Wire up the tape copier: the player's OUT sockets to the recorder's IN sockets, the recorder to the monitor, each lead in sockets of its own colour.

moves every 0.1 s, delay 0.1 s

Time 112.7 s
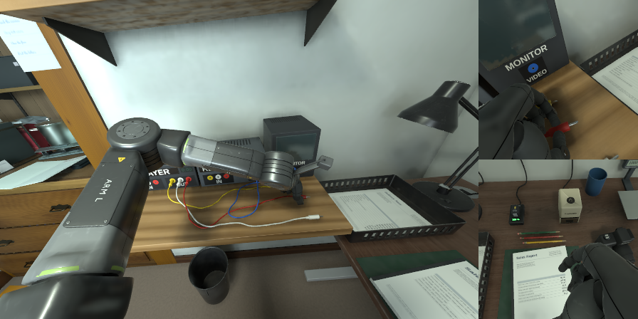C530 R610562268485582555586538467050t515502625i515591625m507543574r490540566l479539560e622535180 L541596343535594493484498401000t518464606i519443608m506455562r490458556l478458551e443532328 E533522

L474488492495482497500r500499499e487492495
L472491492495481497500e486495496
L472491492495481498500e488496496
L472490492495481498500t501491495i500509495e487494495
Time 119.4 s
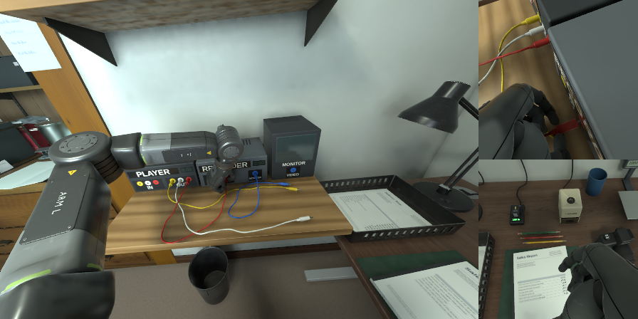C530 R610562268485582555586538467050t515502625i515591625m507543574r490540566l479539560e622535180 L481594367533585541593462504005t517468606i518439608m506456570r490459563l478460556e418536322 E533522

Lr500500502
hold
Lt500499500i500501500m500500501r500501502l501501502
Lt500495500i500505500
hold
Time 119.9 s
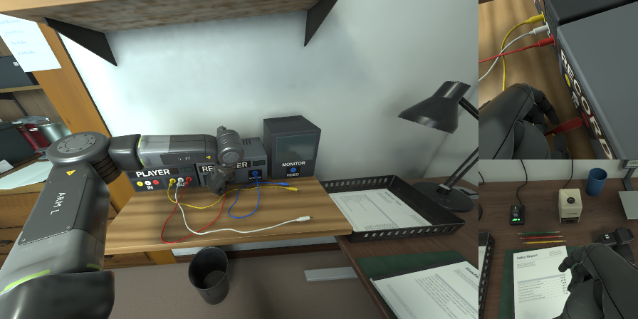C530 R610562268485582555586538467050t515502625i515591625m507543574r490540566l479539560e622535180 L481594366532584544593462503004t517467606i518439608m506457574r490460565l478461559e417536322 E533522

Li500505500
Li501505500
Li500505500
Lt500502500i500501499
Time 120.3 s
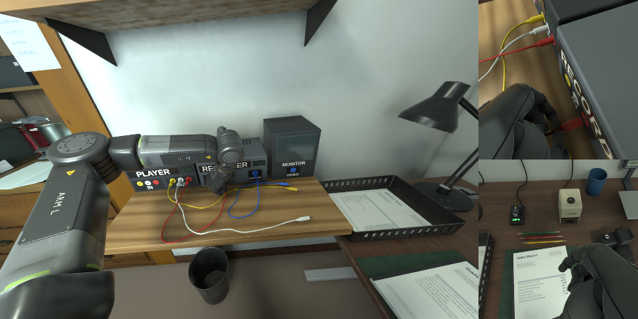C530 R610562268485582555586538467050t515502625i515591625m507543574r490540566l479539560e622535180 L481594366532584544593462503000t517463606i519444608m507457574r490460566l479461560e417536322 E533522

Lt501494496i501507495m500500498r500500498l500499498
Lt502486491i503515490m500500497r500500497l501500497
Lt503483490i504516489m500500497l501500497
Lt502487493i503513492m500500497r500500497l501499497
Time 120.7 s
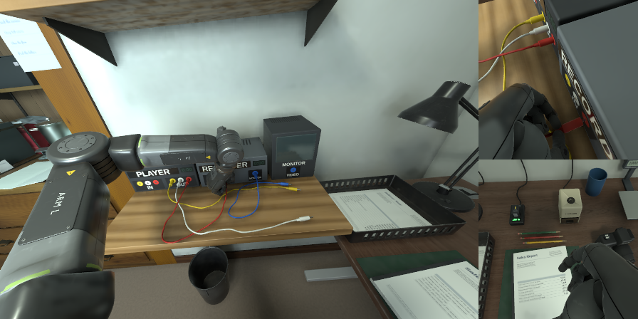C530 R610562268485582555586538467050t515502625i515591625m507543574r490540566l479539560e622535180 L481594366532584544593462503000t517463606i519446607m507457572r490460564l479461558e418536322 E533522

L500499502t501489495i502511494m500500497r500500497l501499497
L499500505t501492496i502509495m500500497
L499500508t501490495i502511494m500500497r500499497l500500498
L499500511t502488493i502513492m500500497l500500498
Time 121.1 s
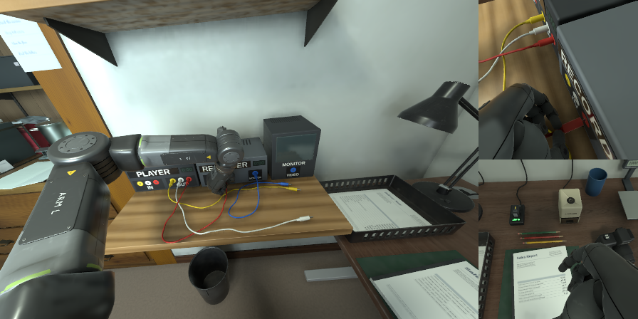C530 R610562268485582555586538467050t515502625i515591625m507543574r490540566l479539560e622535181 L481594367532584544593463504000t518463606i520446608m507457568r490460561l479460554e418536322 E533522

L499500514t502486492i502515491m500500497r500499497l500500498
L499502514500499500500t503484491i503516489m500500497l500499498
L499502515t503483489i504518488m500499498r500499498
Lt503482489i504519487m500499498
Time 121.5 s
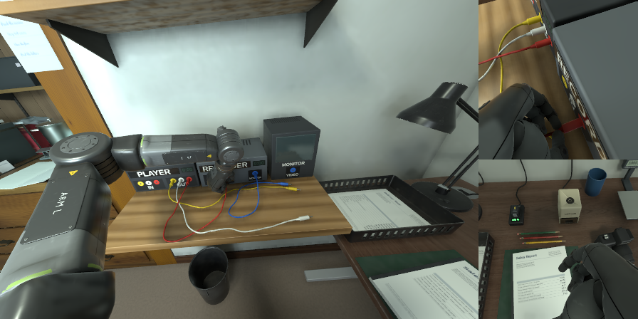C530 R610562268485582555586538467050t515502625i515591625m507543574r490540566l479539560e622535182 L481594370532584544593463504000t517462606i519446608m507457564r490459557l478459552e418536324 E533522

Lm500499499r500499499l500499499
Lr500499499
hold
L501502510i504518487
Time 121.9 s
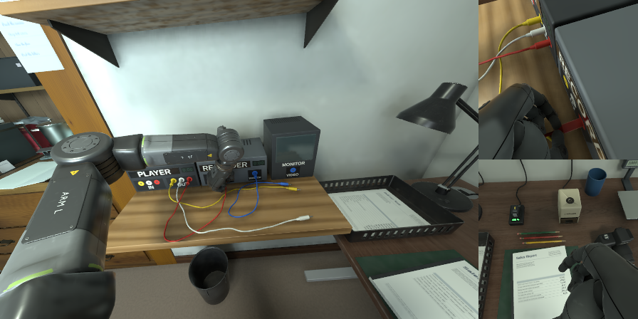C530 R610562268485582555586538467050t515502625i515591625m507543574r490540566l479539560e622535182 L481594370532584544593463505000t516462606i519446608m507455563r490458556l478458551e419537324 E533522

L500501507t503489493i503511492m500500503r500501502l501501502
L500500504t501499499i500499498m500502507r500502506l501502505
L499499501t501505501i499493500m500501509l501503506
L498497498t501507502i499492500m500500505l500501506
L497494496t501507502i499493501m500500502r500500502
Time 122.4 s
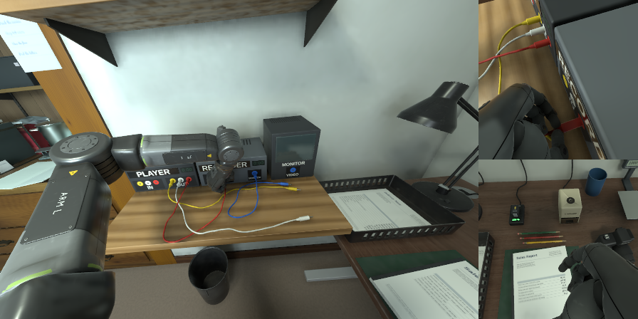C530 R610562268485582555586538467050t515502625i515591625m507543574r490540566l479539560e622535181 L480594369532584544593462504000t517462605i519444607m507457569r490460561l479461555e418536322 E533522

L496490492i500498501m499500502r500500502l500500502
L495485486t500500499r500500502l500500501e492493494
L496482480500501500500t500499500i500501500m500500502r500500502
L503483478501506502500r500500502
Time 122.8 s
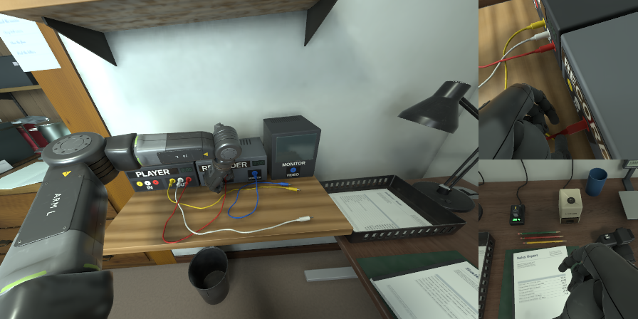C530 R610562268485582555586538467050t515502625i515591625m507543574r490540566l479539560e622535180 L479590365532584544592462504006t518469606i518438608m506457573r490460564l478461559e415534320 E533522

L511486480501512503500
L519490482502516505500
L522492484502518505500
L524494485503519505500
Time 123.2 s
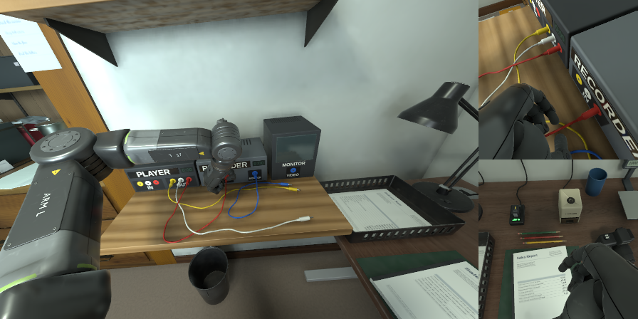C530 R610562268485582555586538467050t515502625i515591625m507543574r490540566l479539560e622535180 L484585357535585540594467487005t518468607i518438608m507457574r490460565l478461559e417531320 E533522

L524494486503519504500
L523495485502519505500e513489501
L523496486502519505500
L523497486502519505500
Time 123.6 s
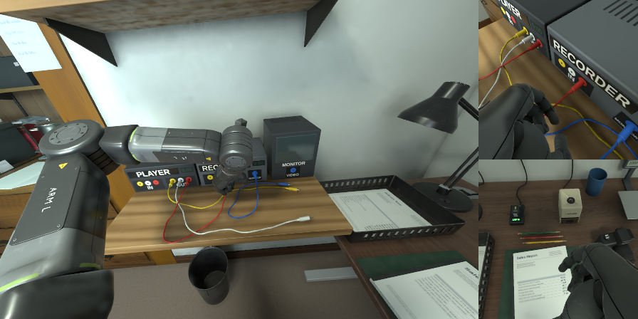C530 R610562268485582555586538467050t515502625i515591625m507543574r490540566l479539560e622535180 L494583351539586533589474462005t518468607i518438608m507457574r490460566l478461559e423527321 E533522

L524497485503519504500
L523498485503519504500
L523499486502518504500
L523499486502518505500
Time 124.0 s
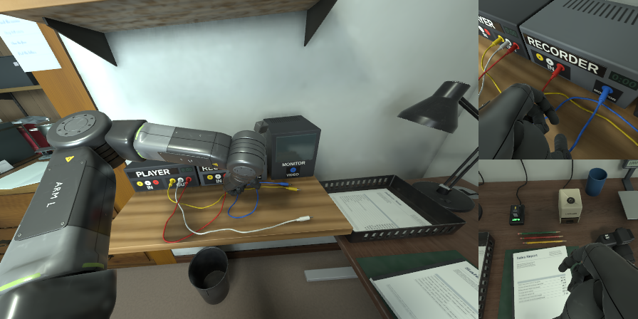C530 R610562268485582555586538467050t515502625i515591625m507543574r490540566l479539560e622535180 L504583345541587526577482438005t518468607i518438608m507457574r490460566l478461559e428525322 E533522

L523500486503519505500
L523501486503519505500e516492500
L524502486502519504500
L523504486502519504500
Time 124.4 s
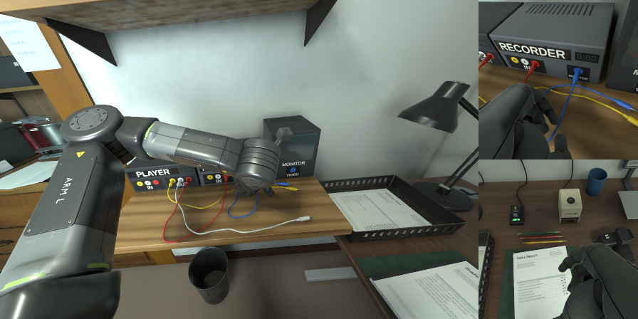C530 R610562268485582555586538467050t515502625i515591625m507543574r490540566l479539560e622535180 L513583340541590519561489422005t518468607i518438608m507457574r490460566l478461559e433523322 E533522

L523508485502519504500
L523512486503519505500
L523515486503518505500
L523517486502518504500
